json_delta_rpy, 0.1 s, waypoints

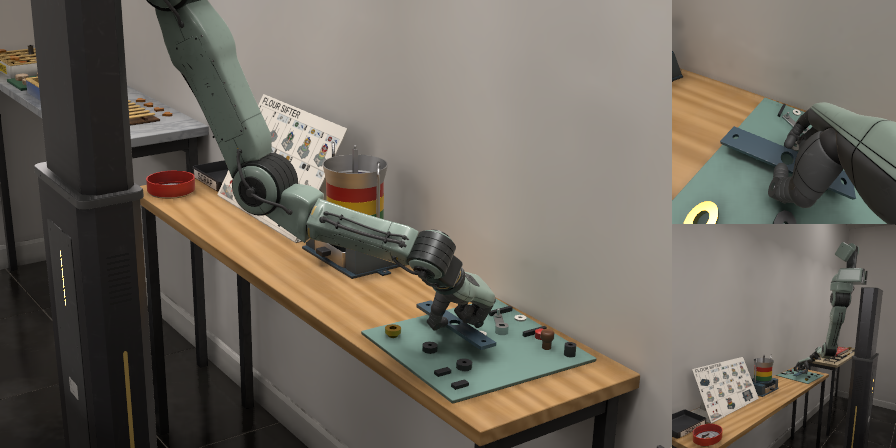R 480 -328 37, 2 36 -93, 100 -6 0, 17, tips 22 31 129, 23 80 131, 8 54 75, -14 52 67. Base. Camera -748 -1855 966, 50 79 -35, 85 -53 0

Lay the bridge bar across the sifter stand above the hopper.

{"arm": {"position": {"x": 0.2, "y": 2.1, "z": 14.9}, "grip": 0.02, "thumb": {"thumb_x": 1.2, "thumb_y": 17.0, "thumb_z": -7.1}, "index": {"index_x": 2.6, "index_y": -16.0, "index_z": -7.1}, "middle": {"middle_x": 0.0, "middle_y": -0.8, "middle_z": 1.2}, "ring": {"ring_x": -0.2, "ring_y": -0.5, "ring_z": 0.8}}, "base": {"forward": -0.3, "left": 0.0, "turn_left": 0.1}}
